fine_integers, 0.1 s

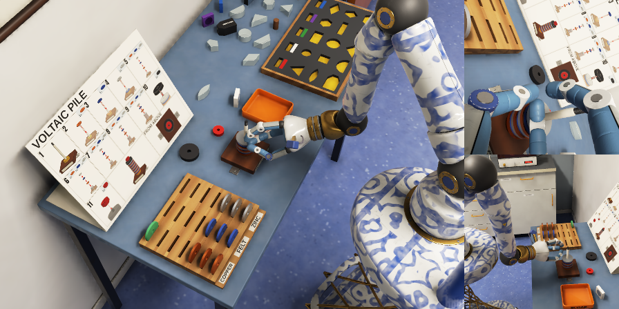R 504 148 105, 65 68 -34, 75 -53 39, 11, tips 0 -12 144, 13 6 146, -14 2 147. Base. Camera -32 725 1171, 42 -40 -82, -69 -72 0
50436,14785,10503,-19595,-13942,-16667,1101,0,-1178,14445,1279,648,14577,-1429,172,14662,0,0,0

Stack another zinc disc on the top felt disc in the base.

50489,20110,10575,-21579,-14215,-14024,656,0,-1235,14547,1321,659,14587,-847,542,14462,11,10,-1
